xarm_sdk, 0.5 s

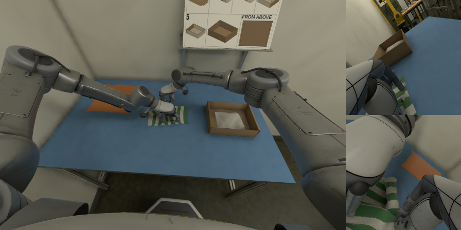R 687 95 847, 0 2 -100, -1 100 2, 0, tips 16 37 134, 21 50 134, 5 48 134, -11 52 131. L 569 60 833, 2 -13 -99, -16 98 -13, 34, tips 13 -16 134, 17 -86 135, 7 -47 80, -11 -43 71. Base. Head 5 50. Camera 134 8 1413, 64 5 -77, 9 -100 0
right.set_servo_cartesian([686.7, 94.6, 847.4, 179.0, 0.0, -179.4])
right.set_gripper_position(0)
right.move_thumb(16.3, 36.8, 133.7)
right.move_index(21.2, 50.0, 134.0)
right.move_middle(5.5, 47.6, 134.0)
right.move_ring(-11.1, 51.6, 131.4)
left.set_servo_cartesian([568.8, 59.7, 832.9, -172.4, 0.0, -170.7])
left.set_gripper_position(279)
left.move_thumb(12.9, -15.9, 134.3)
left.move_index(16.6, -85.6, 135.1)
left.move_middle(6.9, -46.8, 80.3)
left.move_ring(-10.5, -43.4, 71.1)
base.move(0.0, 0.0, 0.0)
head.move(4.9, 49.9)

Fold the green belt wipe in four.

right.set_servo_cartesian([686.7, 94.7, 847.4, 179.0, -0.1, -179.4])
right.move_thumb(18.3, 57.8, 125.7)
right.move_index(21.3, 39.3, 129.6)
right.move_middle(5.4, 44.0, 131.9)
right.move_ring(-11.1, 52.4, 131.4)
left.set_servo_cartesian([567.8, 61.8, 832.9, -167.5, -0.1, -172.7])
left.set_gripper_position(278)
left.move_thumb(12.8, -16.1, 134.3)
left.move_index(16.6, -85.6, 135.0)
left.move_middle(6.9, -46.9, 80.4)
left.move_ring(-10.5, -42.7, 70.8)
base.move(0.2, 0.1, 0.0)
